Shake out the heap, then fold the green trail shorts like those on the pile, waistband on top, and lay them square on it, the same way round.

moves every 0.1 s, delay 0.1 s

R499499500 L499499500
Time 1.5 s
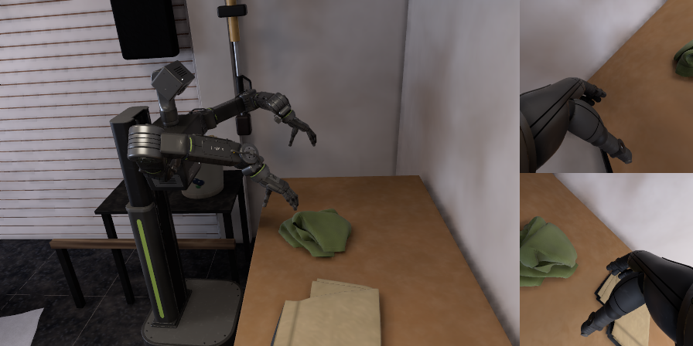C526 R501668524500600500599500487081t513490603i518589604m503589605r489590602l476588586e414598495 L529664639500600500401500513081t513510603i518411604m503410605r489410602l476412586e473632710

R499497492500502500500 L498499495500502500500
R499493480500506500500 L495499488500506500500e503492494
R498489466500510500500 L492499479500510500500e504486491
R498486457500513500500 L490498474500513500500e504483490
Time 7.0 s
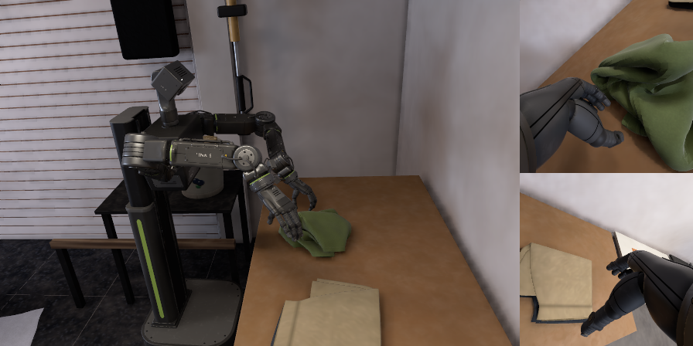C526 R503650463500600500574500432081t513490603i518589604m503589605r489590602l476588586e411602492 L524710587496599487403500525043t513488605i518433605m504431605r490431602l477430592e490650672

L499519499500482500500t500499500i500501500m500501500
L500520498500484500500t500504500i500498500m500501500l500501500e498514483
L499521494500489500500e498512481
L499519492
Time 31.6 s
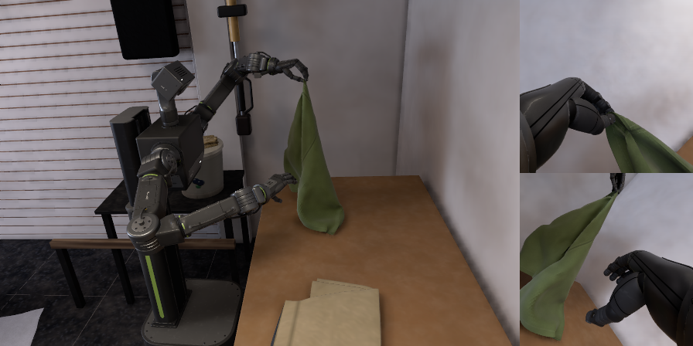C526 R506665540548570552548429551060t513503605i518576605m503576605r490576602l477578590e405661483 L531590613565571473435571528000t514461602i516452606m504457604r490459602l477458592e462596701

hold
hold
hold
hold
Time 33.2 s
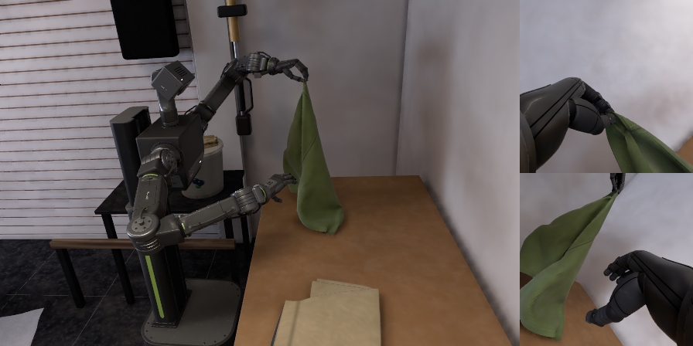C526 R506665540548570552548429551060t513503605i518576605m503576605r490576602l477578590e405661483 L531590613565571473435571528000t514461602i516452606m504457604r490459602l477458592e462596701

hold
hold
hold
hold
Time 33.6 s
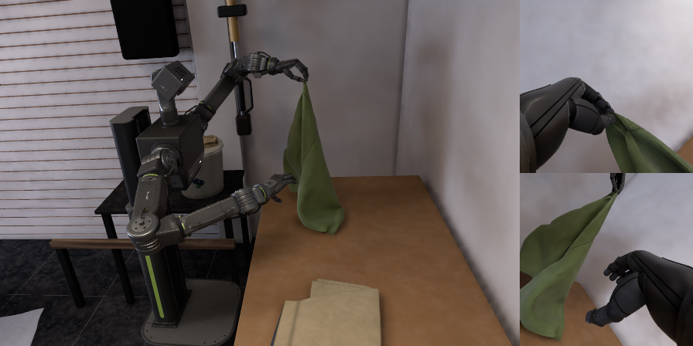C526 R506665540548570552548429551060t513503605i518576605m503576605r490576602l477578590e405661483 L531590613565571473435571528000t514461602i516452606m504457604r490459602l477458592e462596701

hold
hold
hold
hold
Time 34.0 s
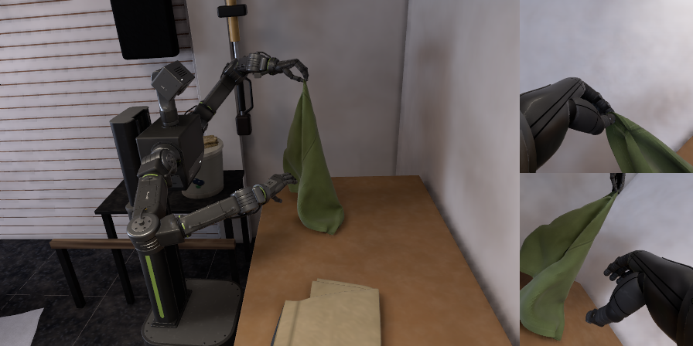C526 R506665540548570552548429551060t513503605i518576605m503576605r490576602l477578590e405661483 L531590613565571473435571528000t514461602i516452606m504457604r490459602l477458592e462596701

hold
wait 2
R499498501 L498498501
R499495501e502497500 L498495501e499495500
R498489501e501491500 L498489501e499488500
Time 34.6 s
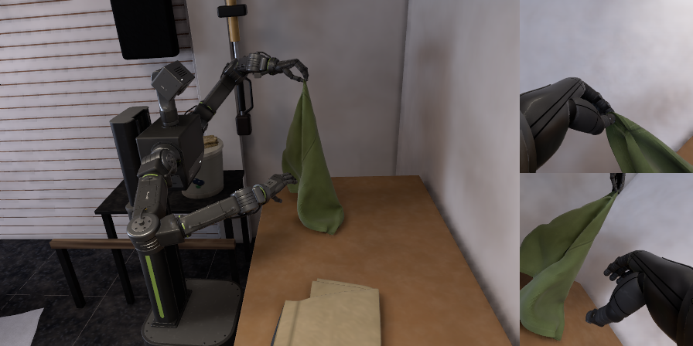C526 R506664540548570552548429551060t513503605i518576605m503576605r490576602l477578590e405661483 L531590613565571473435571528000t514461602i516452606m504457604r490459602l477458592e462596701

R498481501e501483500 L498481501e499481500
R498474501e502477500 L498473502e500476499
R499468501e503473500 L498467502e500473498
R499469501e502473500 L499468502e500473498
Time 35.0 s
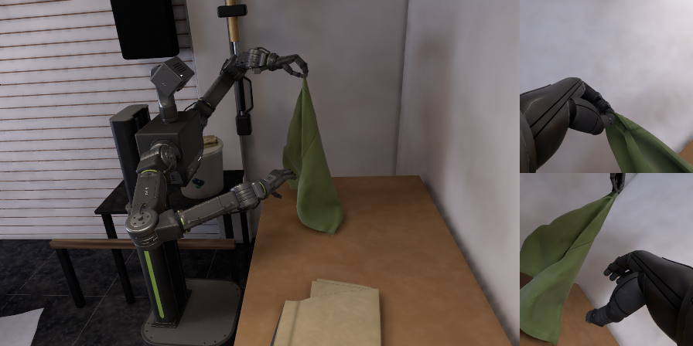C526 R506659540548570552548429551060t513503605i518576605m503576605r490576602l477578590e405656483 L531585613565571473435571528000t514461602i516452606m504457604r490459602l477458592e461590701

R499471501e502475500 L499471501e501474499
R499473501e501475500 L499473501e501474499
R499473501e501475500 L498473501e501474500
R498473501e501475500 L498473501e501474500
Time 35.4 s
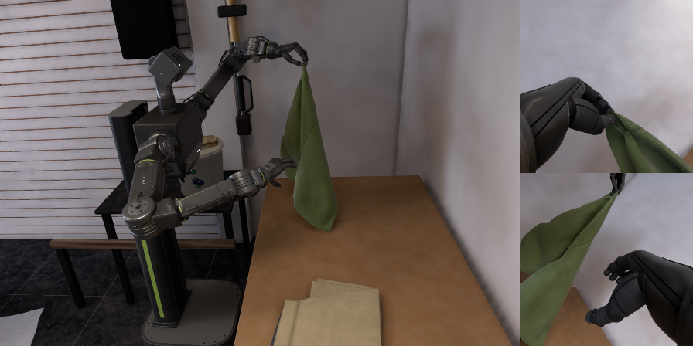C526 R506649540548571552548429551060t513503605i518576605m503576605r490576602l477578590e406647483 L531575613565571473435571528000t514461602i516452606m504457604r490459602l477458592e461581700

R498473501e501475500 L498473502e501474500
R498472501e501475500 L498472502e500474500
R499474501e502475500 L499473502e500474500
R499474501e502476500 L499474501e501474499
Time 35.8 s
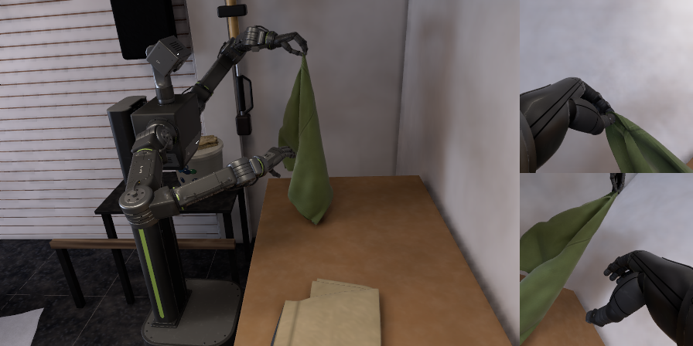C526 R506640540548570552548429551060t513503605i518576605m503576605r490576602l477578590e405638483 L531566613565571473435571528000t514461602i516452606m504457604r490459602l477458592e461572700

R499474501e502475500 L499473501e501474499
R498473501e501475500 L498473501e501474499
R498477501e501476501 L498476501e501475500
R498483501e501481501 L498482501e501479501
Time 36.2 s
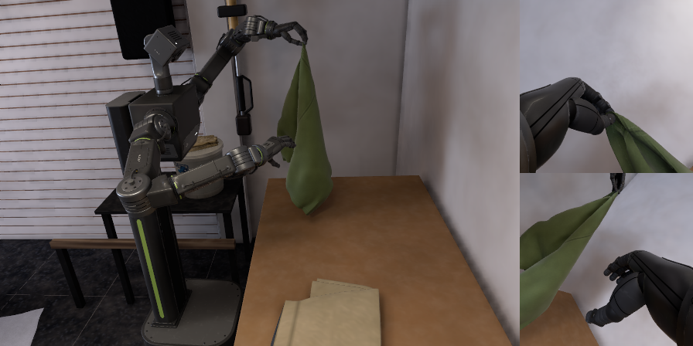C526 R506631540548571552548429551060t513503605i518576605m503576605r490576602l477578590e405629483 L531557613565571473435571528000t514461602i516452606m504457604r490459602l477458592e461563700

hold
hold
hold
hold
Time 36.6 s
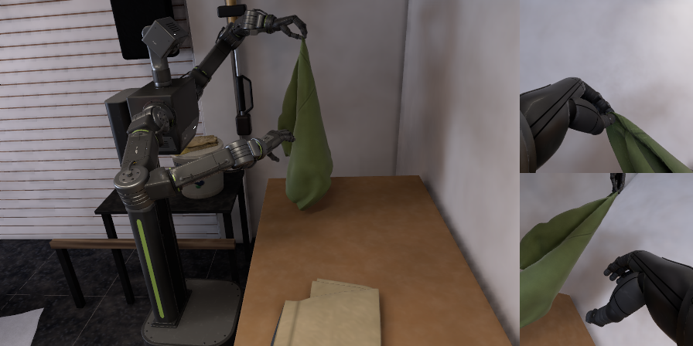C526 R506627541548570552548429551060t513503605i518576605m503576605r490576602l477578590e405624483 L531553613565571473435571528000t514461602i516452606m504457604r490459602l477458592e461558701

hold
hold
hold
hold
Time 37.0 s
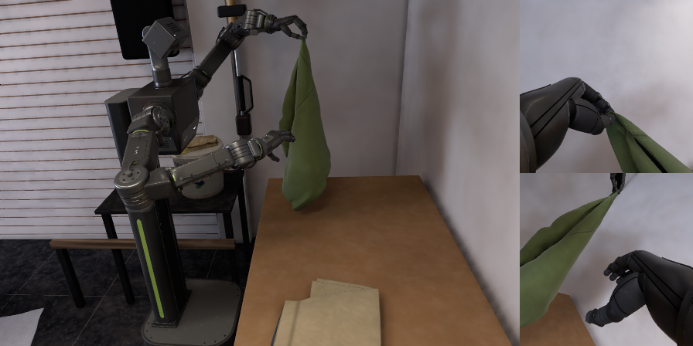C526 R506627540548571552548429551060t513503605i518576605m503576605r490576602l477578590e405624483 L531553613565571473435571528000t514461602i516452606m504457604r490459602l477458592e461558701

hold
hold
L498499502
hold
